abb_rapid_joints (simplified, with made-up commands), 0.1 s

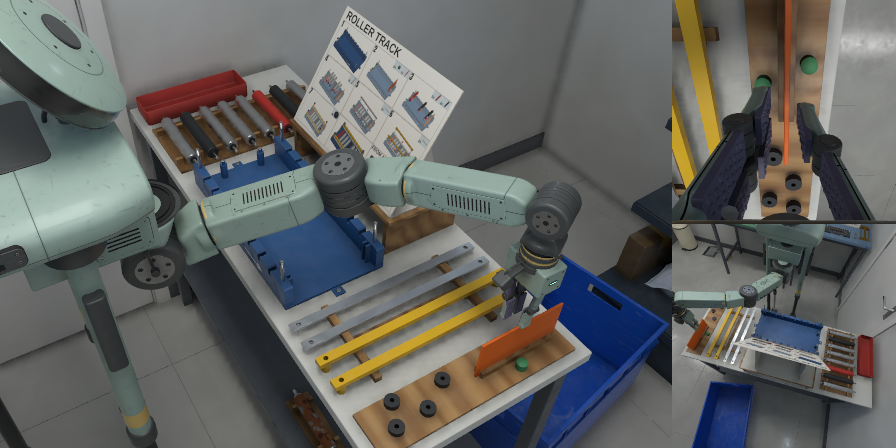R joints 13 105 87 49 80 103 117, 746 -405 144, -1 1 -100, 1 -100 -1, 20. Torso joints 618. Base. Camera 63 -889 1076, 38 62 -68, 86 -51 1
MoveAbsJ [12.7,104.8,86.9,48.8,80.3,102.7,116.7], v10, fine, tool0;
g_MoveTo 20.0;
Set_torso [618.1];
Set_base [0.0,0.0,0.0];

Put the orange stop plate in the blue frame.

MoveAbsJ [15.1,104.1,88.0,42.9,81.8,101.6,120.7], v300, fine, tool0;
Set_base [-0.1,0.0,0.0];
